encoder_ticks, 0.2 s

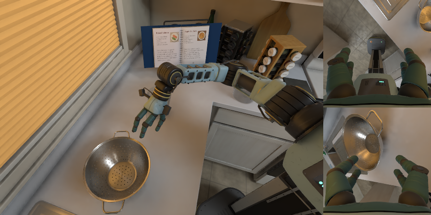R joints -46 62 60 117 -92 75 -21, 410 -464 196, 51 21 -83, -77 -32 -55, 81, tips 19 -49 131, 19 48 131, -19 49 131, -19 -48 131. L joints 147 3 -115 68 -31 98 -34, 411 -18 453, 0 0 -100, 0 -100 0, 112, tips 19 66 131, 19 -66 131, -19 -66 131, -19 66 131. Torso joints 811. Camera 532 -136 723, -32 -57 -76, -89 46 3
1521,2750,2726,3374,1005,2903,1810,81,19,-49,131,19,48,131,-19,49,131,-19,-48,131,3717,2079,743,2818,1691,3162,1662,112,19,66,131,19,-66,131,-19,-66,131,-19,66,131,811

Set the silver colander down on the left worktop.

done
